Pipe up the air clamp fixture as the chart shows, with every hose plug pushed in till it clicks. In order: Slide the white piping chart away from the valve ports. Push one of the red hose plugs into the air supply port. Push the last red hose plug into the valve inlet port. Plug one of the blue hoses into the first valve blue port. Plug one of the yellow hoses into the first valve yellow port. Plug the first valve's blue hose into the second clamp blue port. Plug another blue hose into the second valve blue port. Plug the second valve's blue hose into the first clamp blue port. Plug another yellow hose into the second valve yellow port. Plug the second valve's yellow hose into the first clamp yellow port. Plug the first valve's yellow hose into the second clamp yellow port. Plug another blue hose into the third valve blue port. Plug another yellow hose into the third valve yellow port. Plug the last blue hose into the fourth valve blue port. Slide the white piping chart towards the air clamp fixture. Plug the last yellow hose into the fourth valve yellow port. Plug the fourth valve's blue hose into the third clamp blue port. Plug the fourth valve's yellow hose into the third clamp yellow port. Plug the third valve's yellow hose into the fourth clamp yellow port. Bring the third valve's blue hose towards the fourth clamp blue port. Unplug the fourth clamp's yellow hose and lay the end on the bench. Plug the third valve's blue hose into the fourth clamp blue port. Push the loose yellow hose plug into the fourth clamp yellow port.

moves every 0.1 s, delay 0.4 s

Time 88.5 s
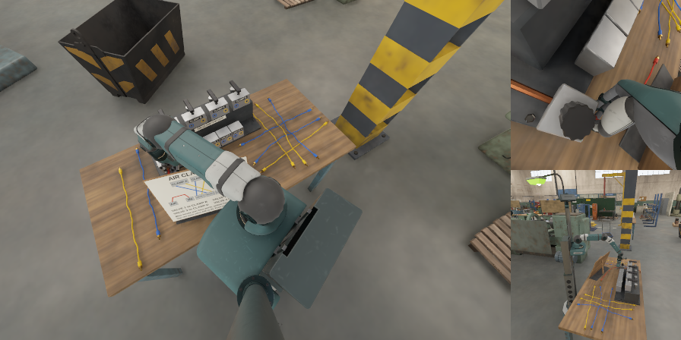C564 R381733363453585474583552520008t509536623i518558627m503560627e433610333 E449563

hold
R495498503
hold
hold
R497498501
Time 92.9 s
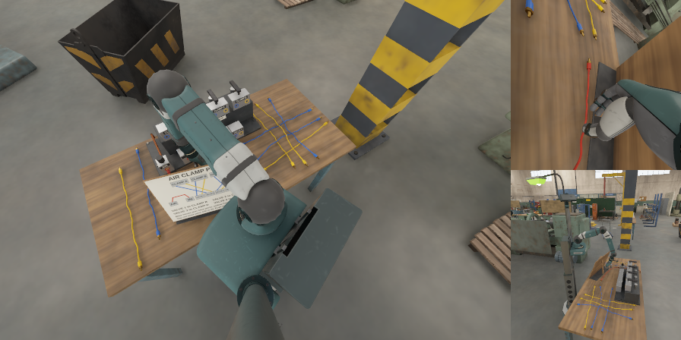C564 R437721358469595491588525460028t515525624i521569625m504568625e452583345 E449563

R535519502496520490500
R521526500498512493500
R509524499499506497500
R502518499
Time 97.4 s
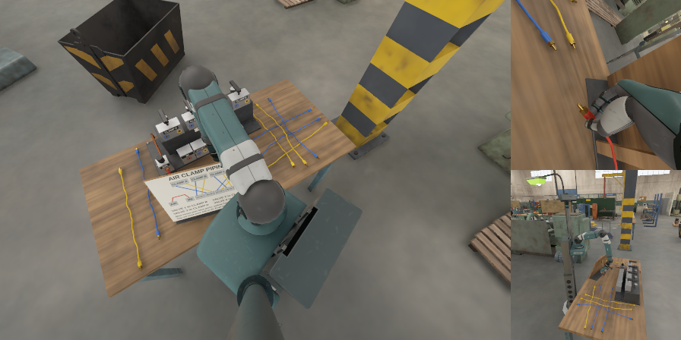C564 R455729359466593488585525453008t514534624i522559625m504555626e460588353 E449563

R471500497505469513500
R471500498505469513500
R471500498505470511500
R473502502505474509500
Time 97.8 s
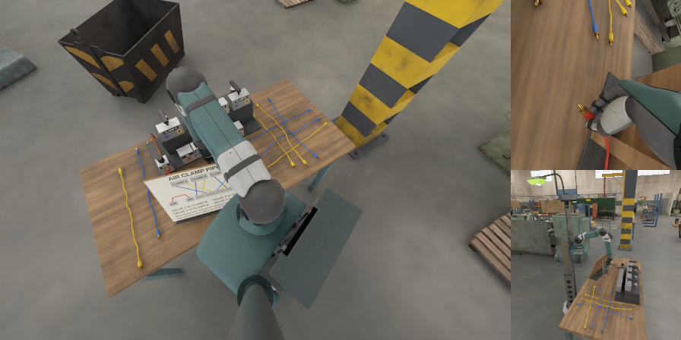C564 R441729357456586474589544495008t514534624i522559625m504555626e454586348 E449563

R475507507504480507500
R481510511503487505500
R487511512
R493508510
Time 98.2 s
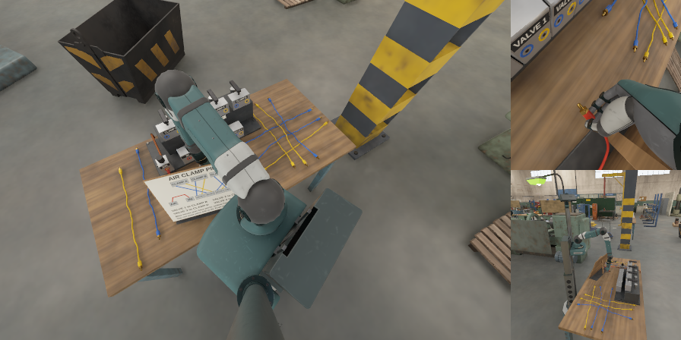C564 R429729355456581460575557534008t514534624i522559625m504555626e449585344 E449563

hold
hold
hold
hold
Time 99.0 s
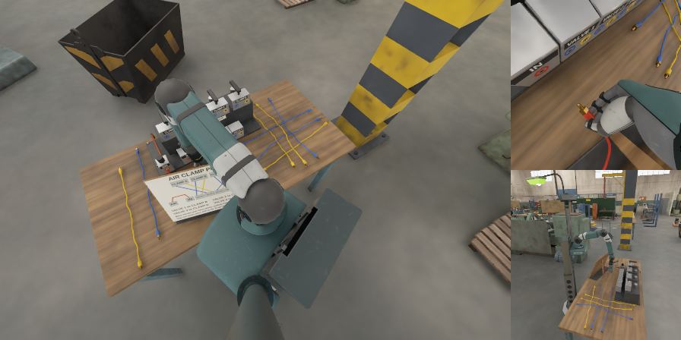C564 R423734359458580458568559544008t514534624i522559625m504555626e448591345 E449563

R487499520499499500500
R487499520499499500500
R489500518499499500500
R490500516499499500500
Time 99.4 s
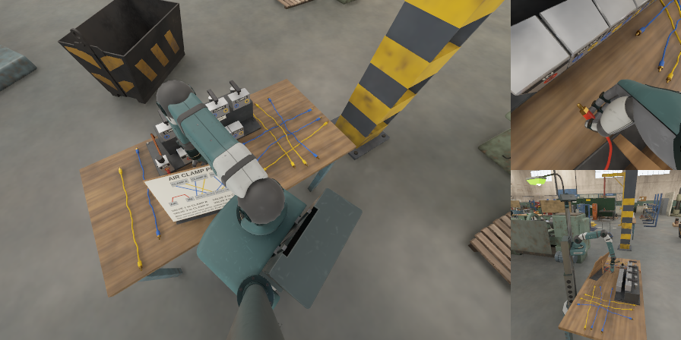C564 R419734365459580456568559544008t514534624i522559625m504555626e448594346 E449563

R492499513
R493499510
R495500508
R496500507
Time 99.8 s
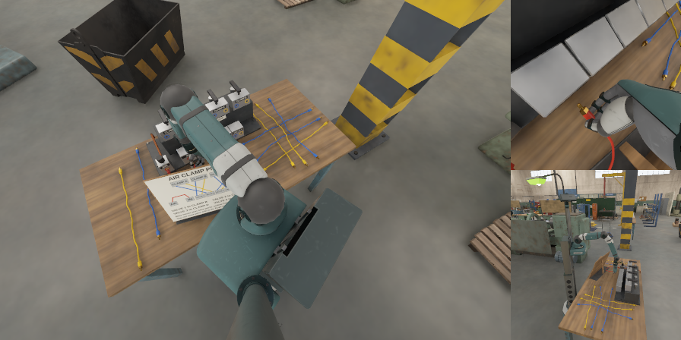C564 R414733372460580454567559545008t514534624i522559625m504555626e448598347 E449563

R496500507
R496500506
R497500504
hold
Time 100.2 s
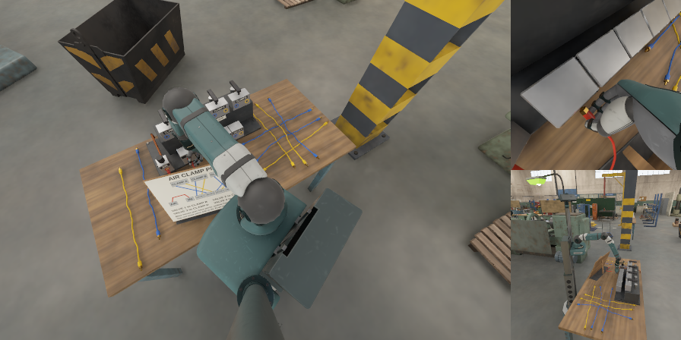C564 R412733376460579454567559545008t514534624i522559625m504555626e448600348 E449563

hold
R498499503
R497499504
R497498505
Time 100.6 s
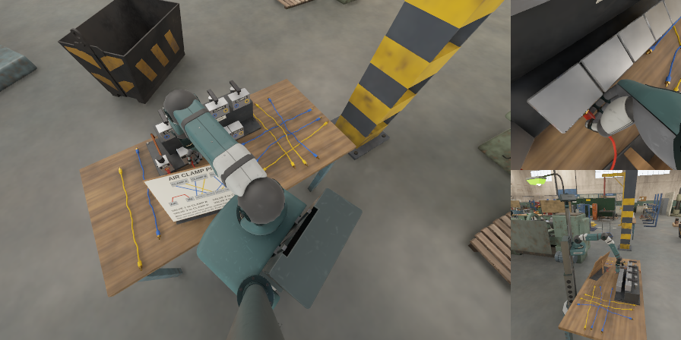C564 R411733378460579454567559544008t514534624i522559625m504555626e448602348 E449563

R496498505
hold
hold
hold
hold
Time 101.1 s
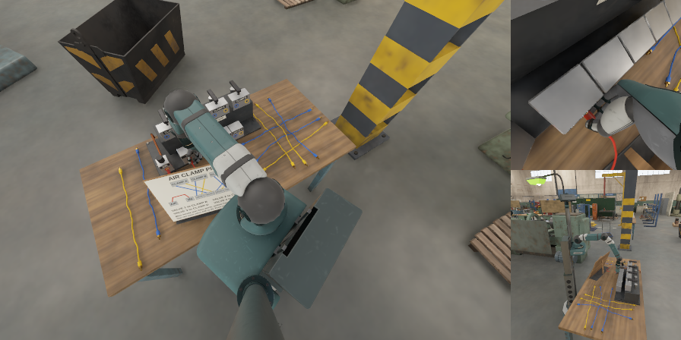C564 R410733379461579454567559544008t514535624i522559625m504555626e448602348 E449563

R500500500500500500500
hold
hold
R499500501
R500500500500500500500
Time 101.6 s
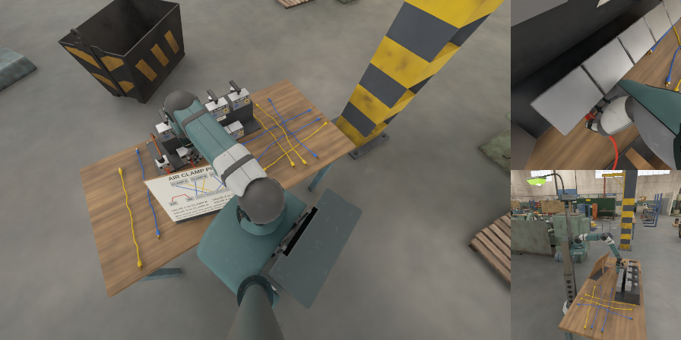C564 R410733378460580454568559544008t514535624i522559625m504555626e448602348 E449563

hold
hold
hold
hold
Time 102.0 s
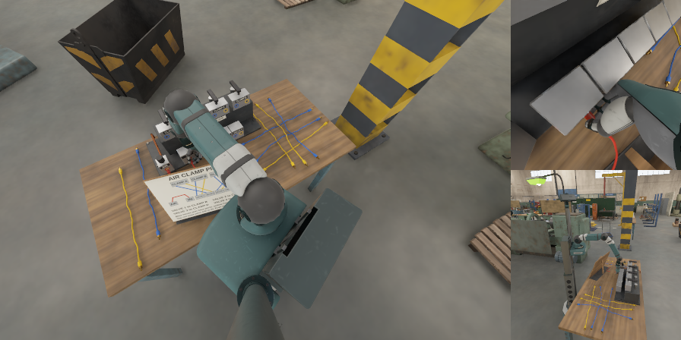C564 R410733378460580454568559544008t514535624i522559625m504555626e448602348 E449563

Rt503520492i498487495m501493496
Rt502508497i499496498m501501498
Rt501496500i499505500m500509500
Rt501493500i500507500m500511500
Rt501491501i500507500m500510500
Rt501494501i500505500m500505500
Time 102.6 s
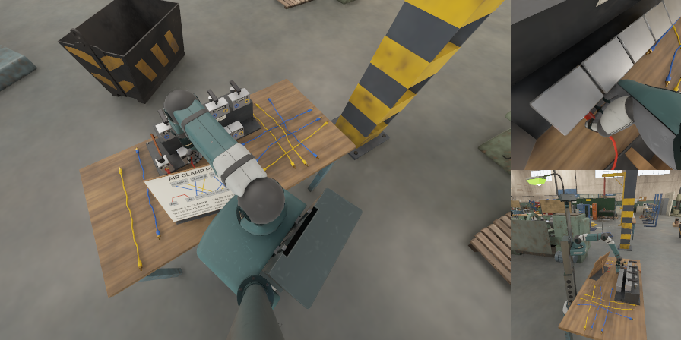C564 R410733378460580454568559544009t514534624i521560625m504556625e448602348 E449563

Rt500498500i500504500m500501500
hold
R500500500502502502500i500501500
R500500499506507504500
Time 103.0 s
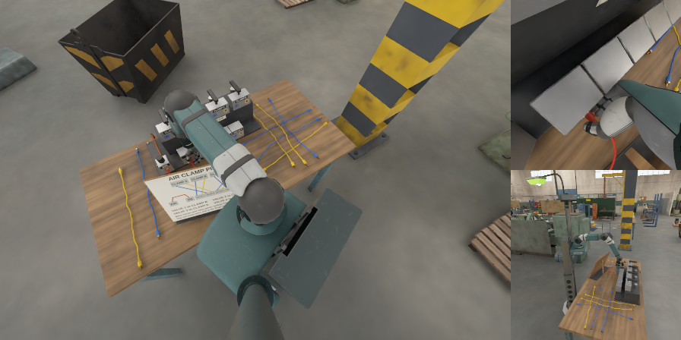C564 R410733378460580454568559544026t515527624i521567625m504567625e448602348 E449563

R501501498509510506500i500498500
R502501496509512508500
R502501496507509506500i500498500
hold
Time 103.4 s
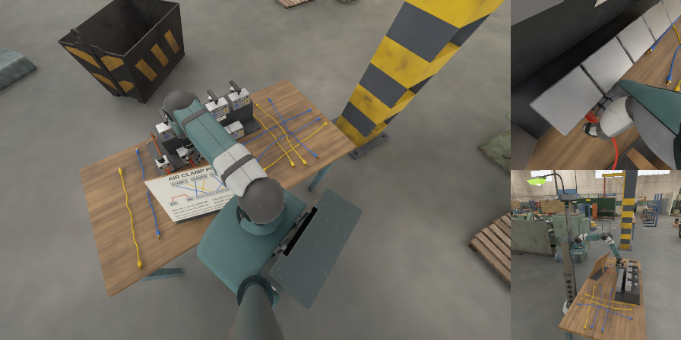C564 R410733378456580459568559543026t515527624i521569625m504567625e448600347 E449563

hold
Rm500499500
Rt500504500i500496500m500495500
hold
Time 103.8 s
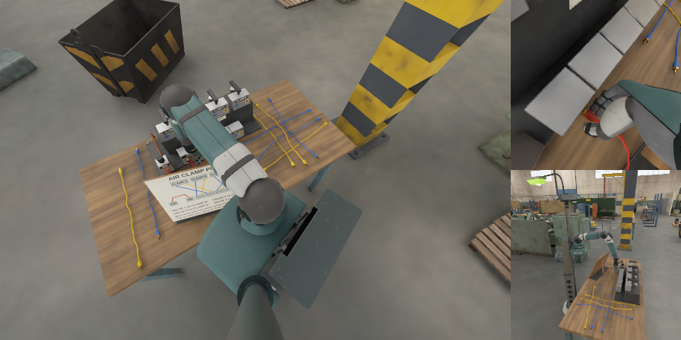C564 R410734378446579473568561541025t515527624i521567625m504567625e448596347 E449563

Ri500496500m500495500
Rt500503500i500495500m500495500
Rt500503500m500495500
Rt500503500i500499500m500495500
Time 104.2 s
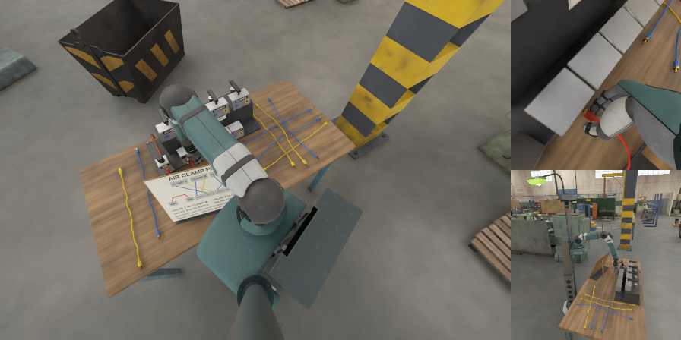C564 R410734378446579473568561541018t515530624i521564625m504563625e448596347 E449563

Rt500503500i500501500m500495500
Rt500501500i500498500m500499500
Rt501510497i500491498m500496498
Rt502519493i499485495m500493496
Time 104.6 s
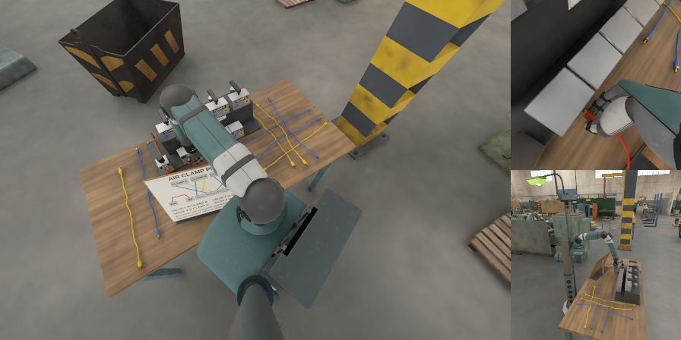C564 R410734378446579473568561541012t515532624i521561626m504558626e448596347 E449563

Rt502523491i499483493m500491495
Ri499484494m501492496
R499500501
R498499503499501499500
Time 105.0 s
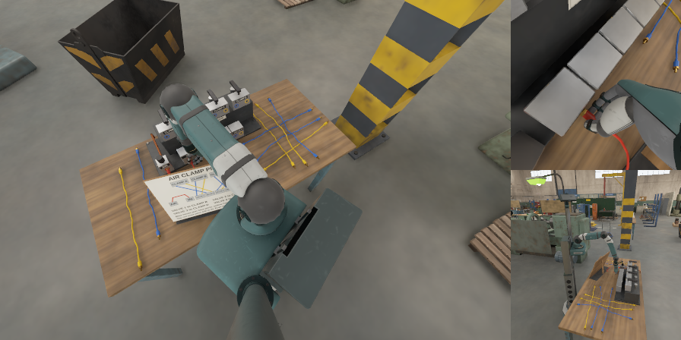C564 R410734378446579473568561541009t515534624i521559626m504557625e448596347 E449563

R496499505498500498500
R495498507498500498500
R494498508
R493498509500500500500
R492498510
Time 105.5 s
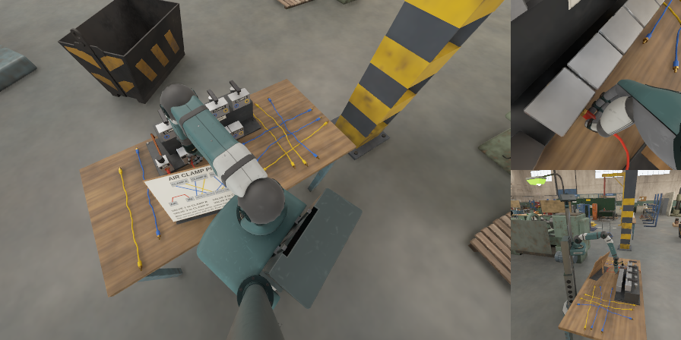C564 R410734378446580472569561540008t515535624i521559625m505557625e448597347 E449563

R491497511
hold
R492497508
hold
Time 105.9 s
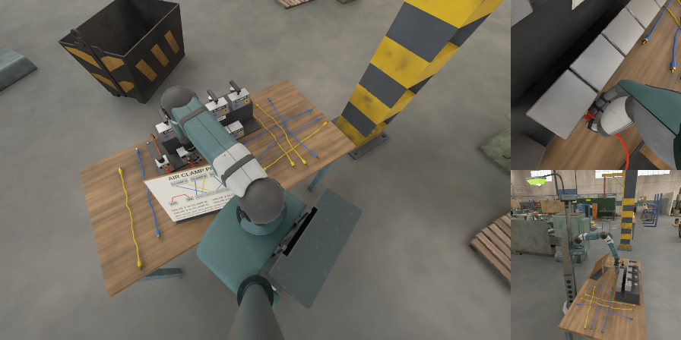C564 R409734379448580470570560538008t513535623i521559626m504558625e447599348 E449563

hold
R496498504
R498499502501500501500
R500499499500500500500
R501500497
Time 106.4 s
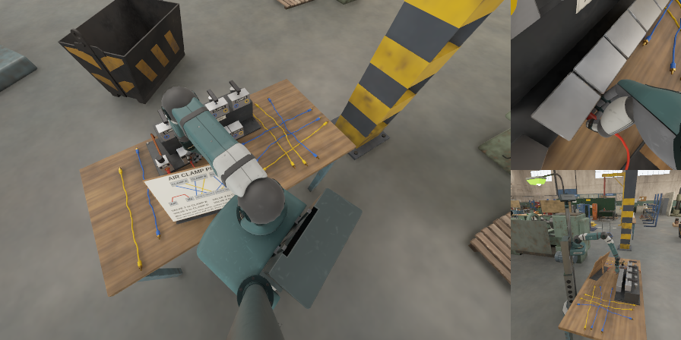C564 R408733380448580470570560538008t513535623i521560626m504558625e447599348 E449563

R501500497
hold
hold
R500500500
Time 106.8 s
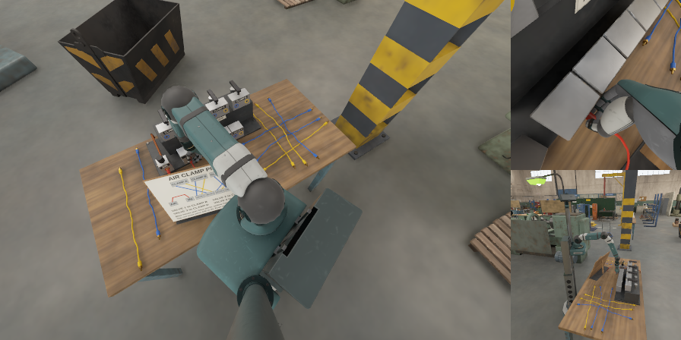C564 R409733379448580470571560538008t514535623i521560626m505558625e448598347 E449563

hold
hold
hold
R500500500
hold
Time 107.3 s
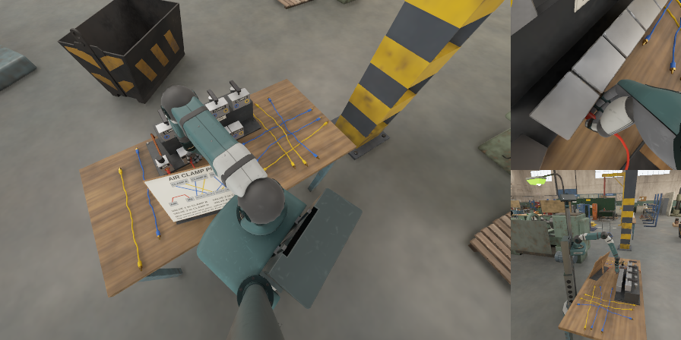C564 R409733379448580470570560538008t514535623i521559626m505557625e448598347 E449563

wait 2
Rt503521492
Rt502513496i499490496m500496498
Rt501500499i500501498m499505499
Rt501492501i500507500m499510500
Rt501491501i500508500m499510500
Rt501491501i500507501
Rt500496500i500503500m500502500
Rt500499500
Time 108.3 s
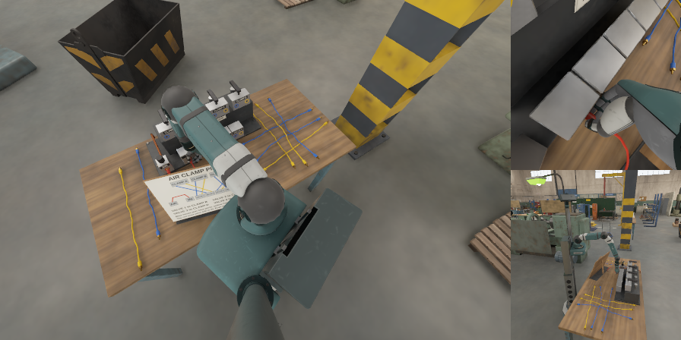C564 R409733379448580470570560538011t514534623i521561625m504560625e448598347 E449563

R502498500t500501500i500499500
R508491498500501500500
R516482494500502500500
R524472483
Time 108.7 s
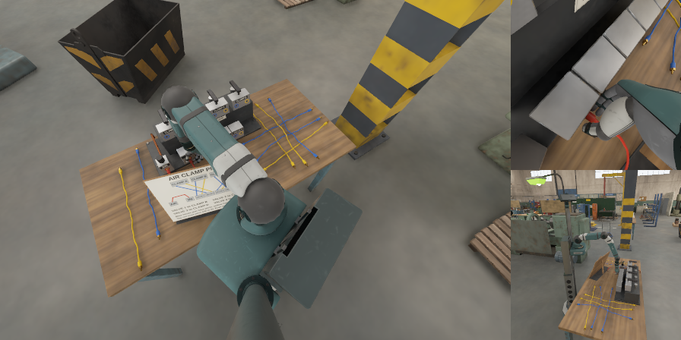C564 R409733379448580470570560538027t515525624i521568625m504568625e448598347 E449563

R524468472499497500500
R504476463498484499500
R482489458497471498500
R467498458496465498500
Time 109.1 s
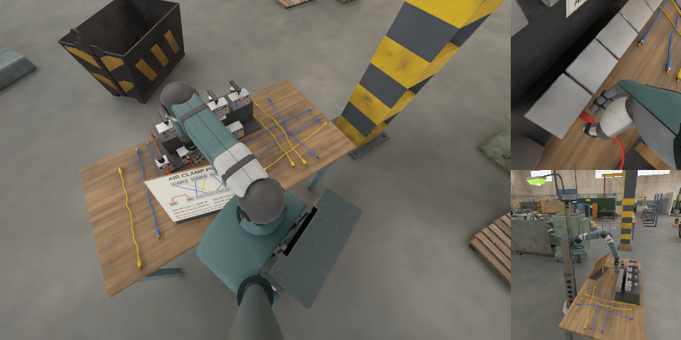C564 R414728378448580471571560537026t515526624i521567625m504568625e451589346 E449563

R462502461497464498500
R462503462497464498500
R463503461497463499500
R463503462497464499500
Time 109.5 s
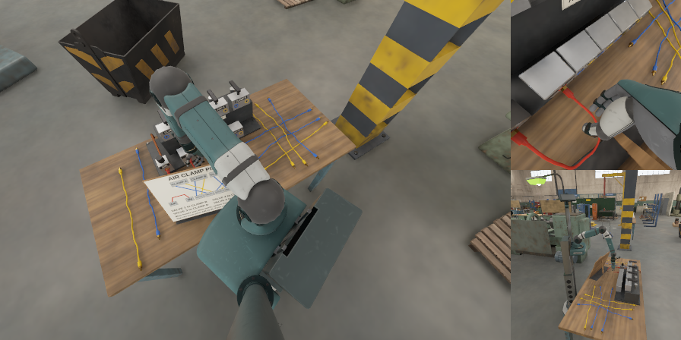C564 R413720361459580456559560554026t515526624i521567625m504568625e446581339 E449563

R464504461497464500500
R465504460498464500500
R468504458498464501500
R470504457499465502500
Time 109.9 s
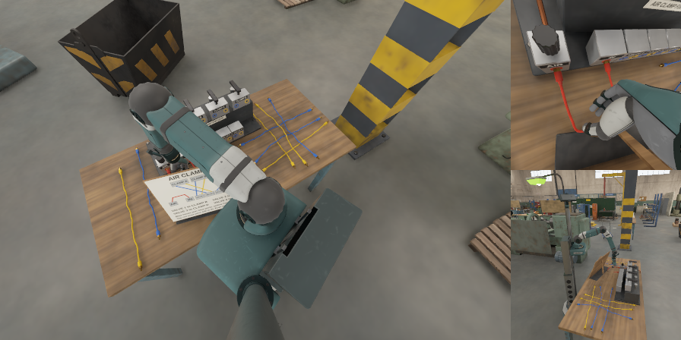C564 R397722342494578437521563575026t515526624i521567625m504568625e436586328 E449563

R473504456499465504500
R479505454501465506500
R486506453502465509500
R495507453503467512500
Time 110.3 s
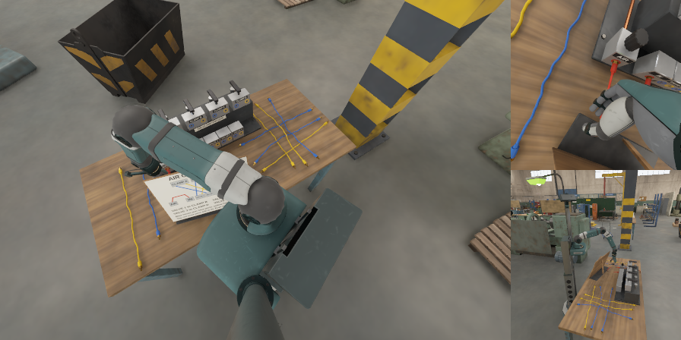C564 R386723326522576439486565575026t515526624i521567625m504568625e427592316 E449563

R504508453505469516500
R514509455506471520500
R522509457507473522500
R528510459507475523500
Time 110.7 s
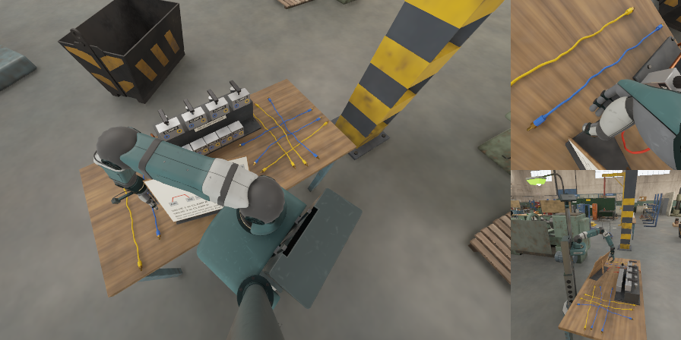C564 R379726307542580457445560557026t515526624i521567625m504568625e423592303 E449563

R531510462507478524500
R530509467506482522500
R525508474505485518500
R519506481504489513500
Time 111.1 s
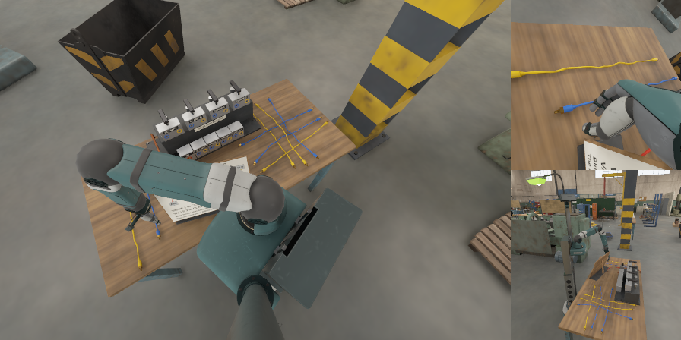C564 R385730290531593480412536531026t515526624i521567625m504568625e423587291 E449563

R513505487502493509500
R507503493
hold
hold
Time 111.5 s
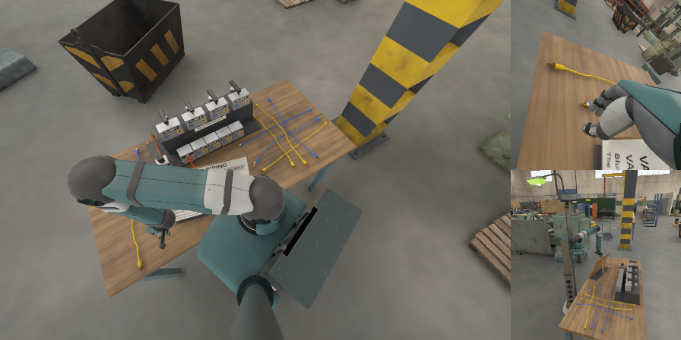C564 R396734279504600494400504506026t515526624i521567625m504568625e421592283 E449563

R500500499500500500500
B502500500
B511500502
B526500505
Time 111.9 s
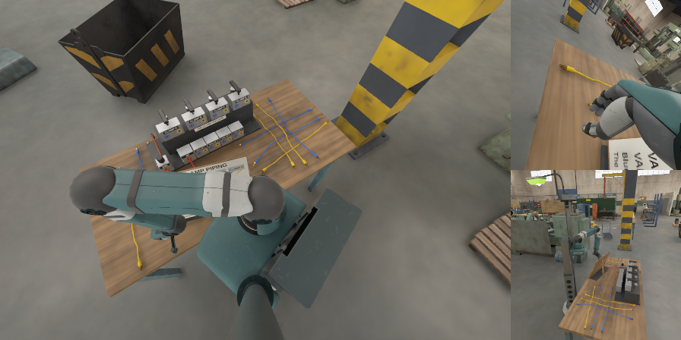C564 R398734277500600495400501504026t515526624i521567625m504568625e421594282 E449563

B540500508
B546500509
B543500509
B532500507
B515500504
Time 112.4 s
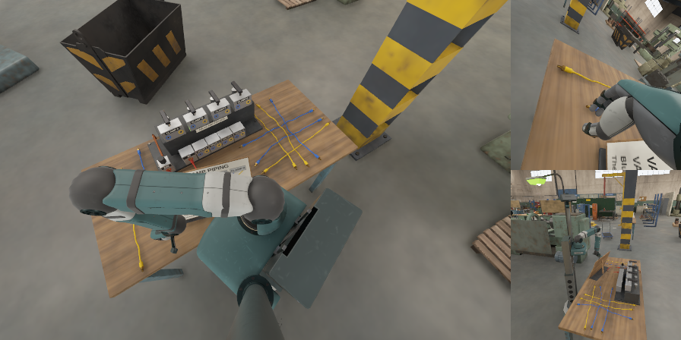C564 R397734277500600495400500504026t515526624i521567625m504568625e418594284 E449563

hold
hold
R501499500
hold
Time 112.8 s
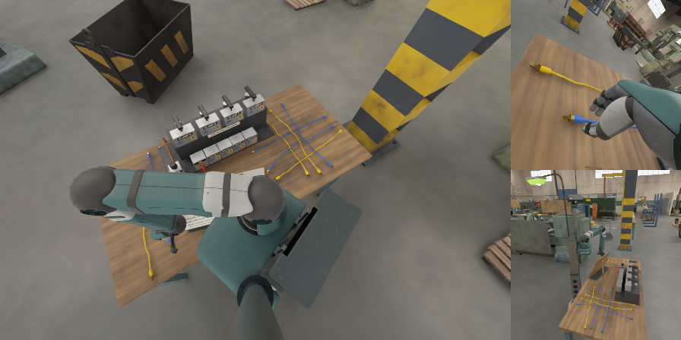C564 R398735276501600495400501504026t515526624i521567625m504568625e421594281 E449563

hold
hold
hold
hold
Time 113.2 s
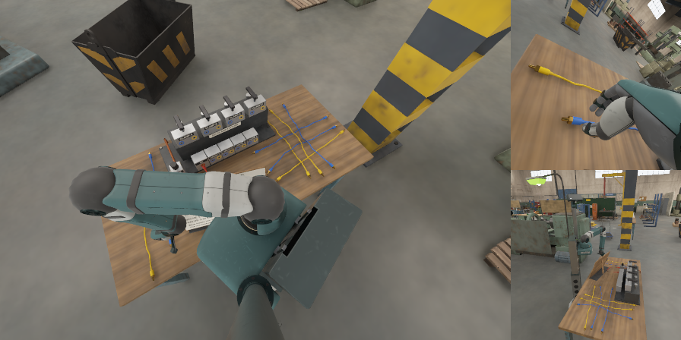C564 R398734277500600495400500504026t515526624i521567625m504568625e421594282 E449563

hold
R500507498t500497500i500503500m500503500
R501514496500499500500
R501520495
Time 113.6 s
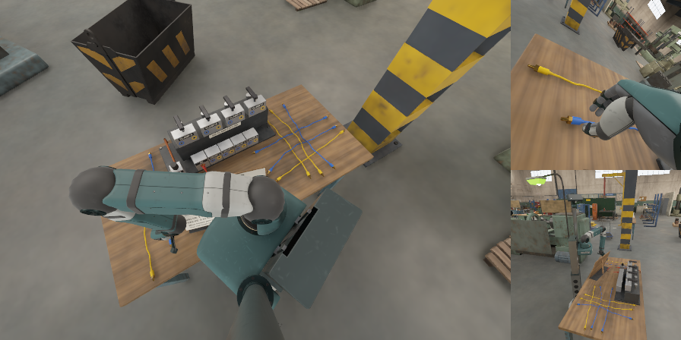C564 R398734277500600495400500504026t515526624i521567625m504568625e421594282 E449563

R500521496500499500500
R500519498
R500514499
R501508500
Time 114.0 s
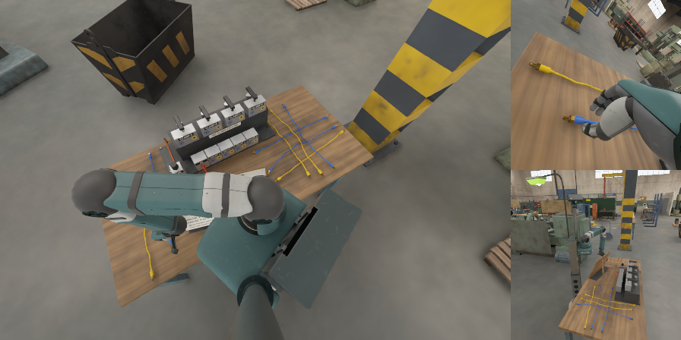C564 R398738276500600495400500503031t515524624i521570625m504570625e420599281 E449563

hold
hold
Rt500505500i500495500m500496501
hold
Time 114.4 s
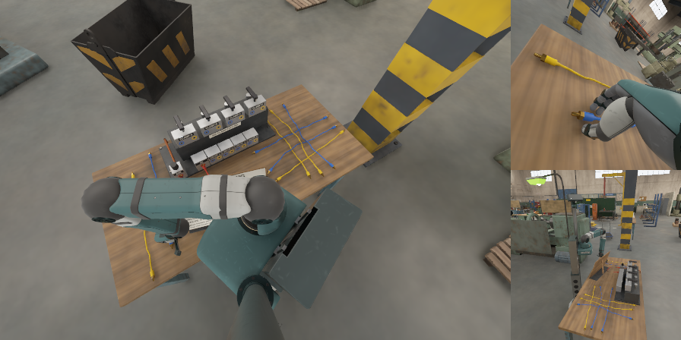C564 R398745275500600495400500502032t515523624i521570625m504570625e419605280 E449563

Rt500505500i500494500
Rt500505500i500494500m500495500
Ri500495500m500495500
R501502499t499504500i500494500
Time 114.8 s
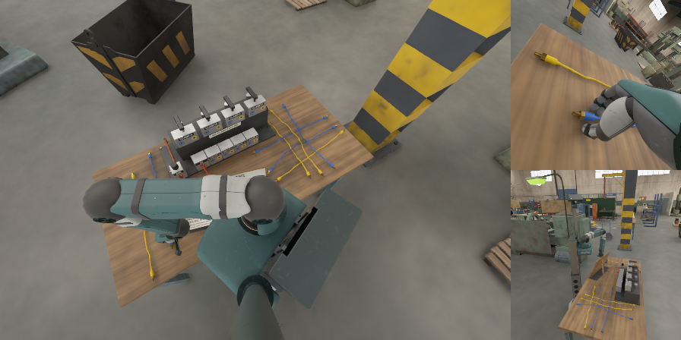C564 R398745275500600495400500502026t516526624i521567626m504568625e419605280 E449563

Rt499504500i500494500m500496501
Rt500505500i500494500m500496501
Rt500501499i500499499m500495500
Rt500501499m500495500
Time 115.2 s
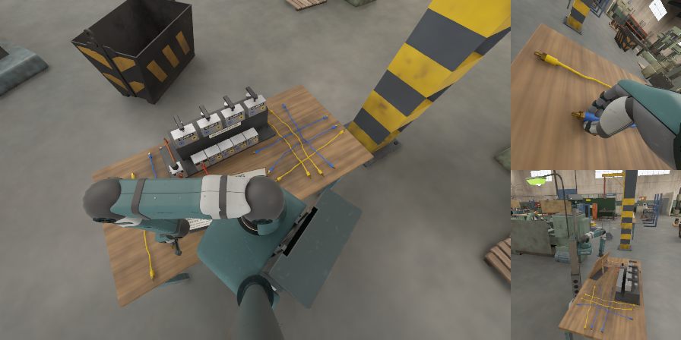C564 R398745275500600495400500502017t515530625i521560626m504563625e419605280 E449563

Ri500500499m500494500
Rm500495500
Ri500501500m500495500
Rt500505499i500498499m500499499
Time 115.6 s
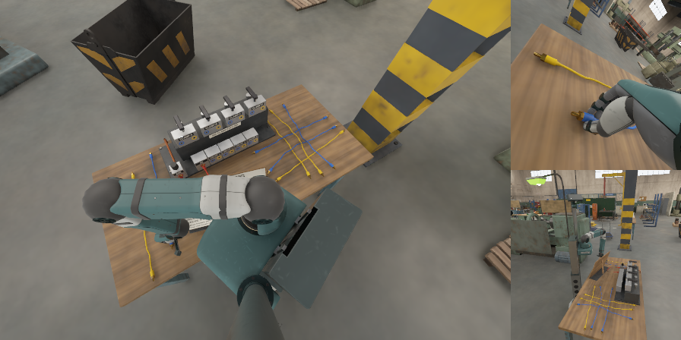C564 R398745275500600495400500502013t515530625i521558625m504558625e419605280 E449563

R502502500t501514496i499492497m500497498
Rt502523493i499487495m501494497
R501500500t502524492i499486495m501493497
R500493500
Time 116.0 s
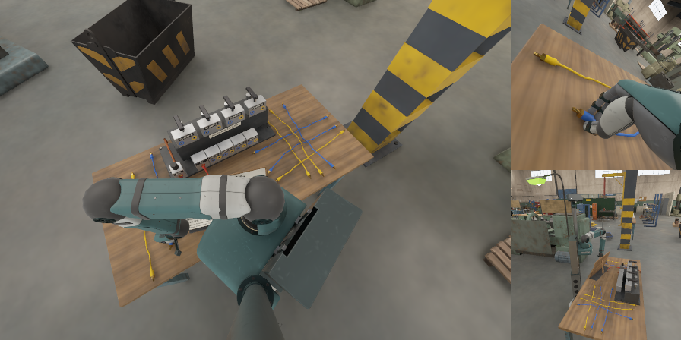C564 R398745275500600495400500502012t515530624i521558625m504555625e419605280 E449563

R499484500
R498471500t502523491i499485494m500492496
R498460500
R495450501
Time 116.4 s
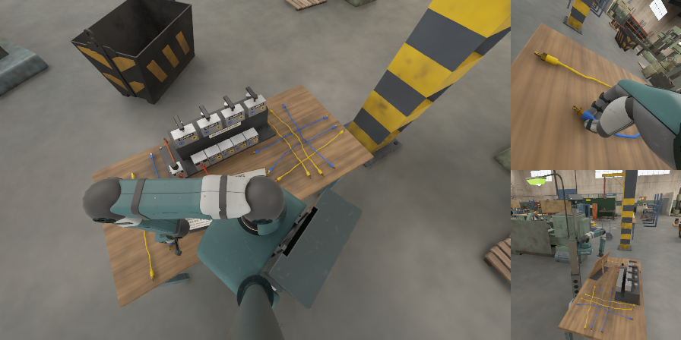C564 R398744275501600495400501502008t516533624i521557625m504555625e419604280 E449563

R492443502
R489439502500501500500
R488437502
R487436503
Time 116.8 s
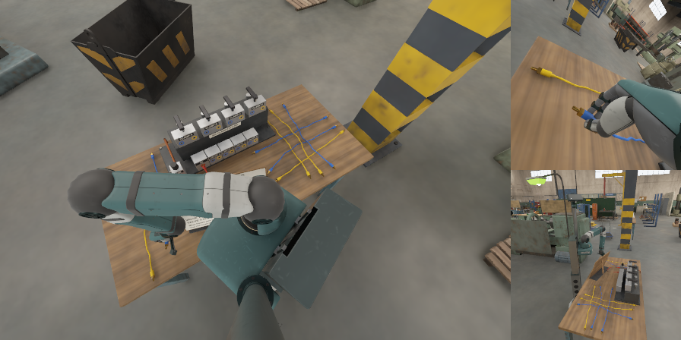C564 R397729275500600495400500502008t515533624i523557625m504555625e422588281 E449563

R487436503
R486437503500501499500
R486437503
R486437503500501499500
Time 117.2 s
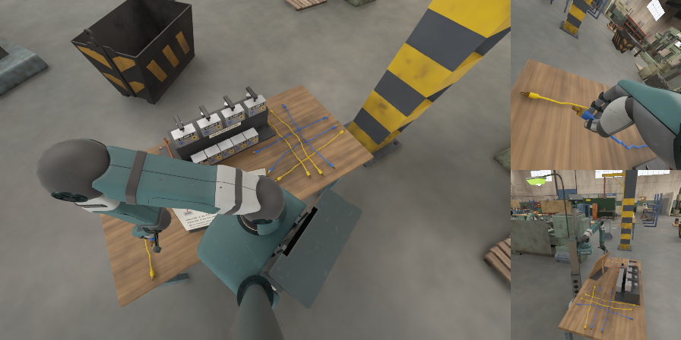C564 R392703276500600495400500503008t514534624i523557625m504555625e435563282 E449563

R486436502500501498500
R486437502499501498500
R485437503499502498500
R486437503499502497500
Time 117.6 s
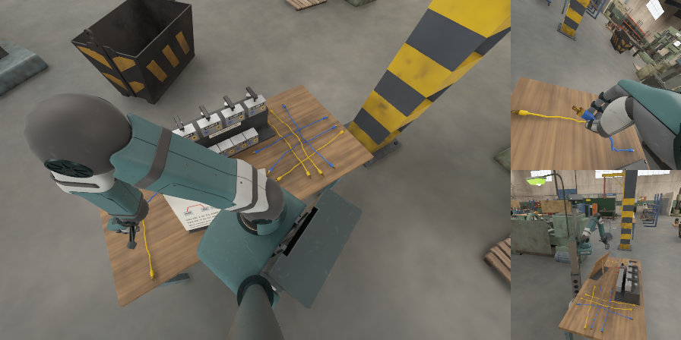C564 R386676277500600495400501504008t514534624i523557625m504555625e453544283 E449563

R486437503500501497500
R486437503500501497500
R486437503499502497500
R486438503499502497500
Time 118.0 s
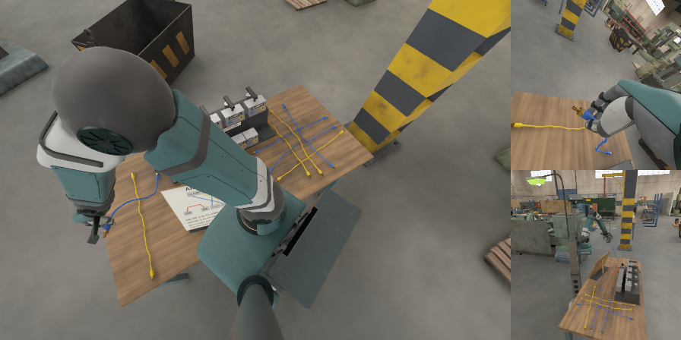C564 R380650277504600493400504507008t514534624i523557625m504555625e470535284 E449563

R486441503500501497500
R487446503500501497500
R489453503
R491461502500501498500
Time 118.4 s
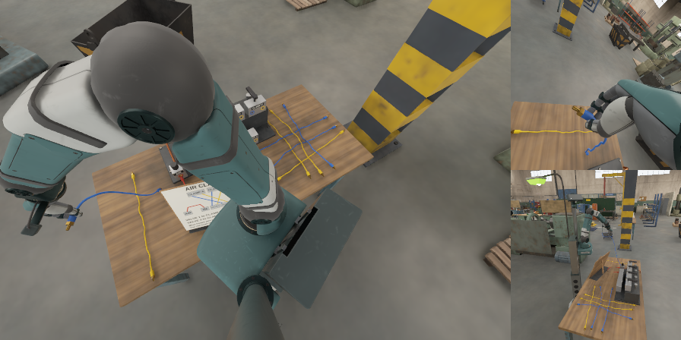C564 R375623278507599493401508509008t514534624i523557625m504556625e480531284 E449563

R493468502500501498500
R495477501
R496484501
R498491501
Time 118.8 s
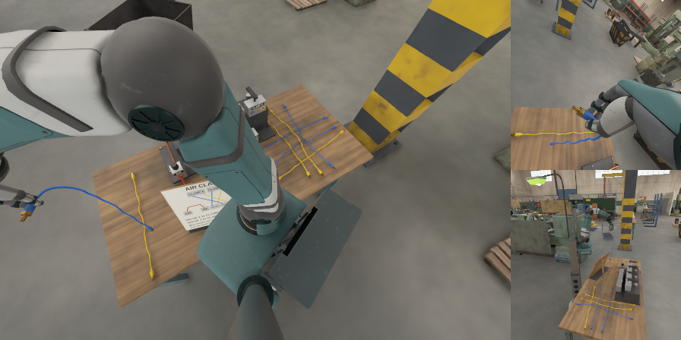C564 R370603279510599492401511510008t513534624i523557625m504556625e481531284 E449563

hold
hold
hold
hold
